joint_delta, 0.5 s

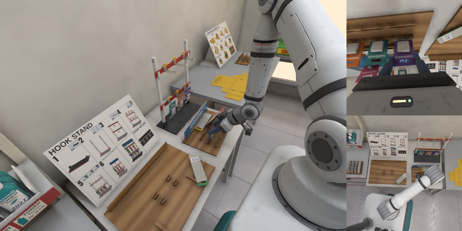R joints 46 57 131 -51 -46 -10, 440 -215 825, 64 13 -75, -20 98 0, 59. Torso joints 607. Base. Camera 155 319 1415, 56 -53 -64, -73 -68 -8

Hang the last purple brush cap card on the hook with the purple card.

R490394477402567657498 B500500500
